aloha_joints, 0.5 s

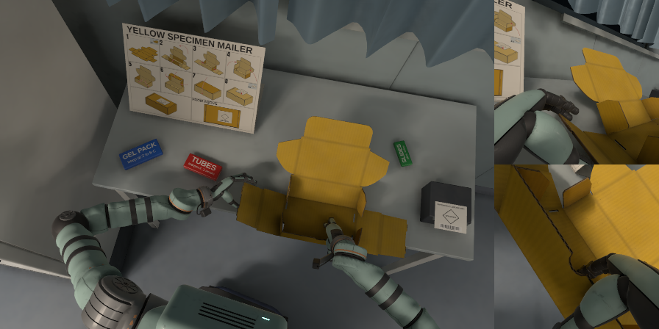R joints 42 57 -53 121 61 -80 70, 430 -164 820, -10 -5 -99, 91 39 -11, 81, tips 13 -15 100, 18 89 104, 3 91 105. L joints 29 59 -52 113 -6 -11 130, 460 104 863, 9 -88 -48, -99 -2 -15, 74, tips 12 5 104, 18 -82 105, 3 -82 105. Torso joints 239. Base. Camera 130 -23 2070, 33 13 -94, 37 -93 0
[0.509, 1.026, -0.913, 1.966, -0.101, -0.190, 2.276, 0.92, 0.012, 0.005, 0.104, 0.018, -0.082, 0.105, 0.003, -0.082, 0.105, 0.736, 0.993, -0.932, 2.118, 1.062, -1.400, 1.222, 1.00, 0.013, -0.015, 0.100, 0.018, 0.089, 0.104, 0.003, 0.091, 0.105, 0.239, 0.000, 0.000, 0.000]

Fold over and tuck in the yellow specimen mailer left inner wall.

[0.685, 0.898, -1.033, 1.729, 0.052, 0.013, 2.369, 0.90, 0.013, 0.002, 0.104, 0.018, -0.082, 0.105, 0.003, -0.083, 0.105, 0.746, 0.983, -0.944, 2.088, 1.096, -1.399, 1.200, 1.00, 0.012, -0.015, 0.100, 0.018, 0.089, 0.104, 0.006, 0.092, 0.107, 0.238, 0.000, 0.000, 0.000]
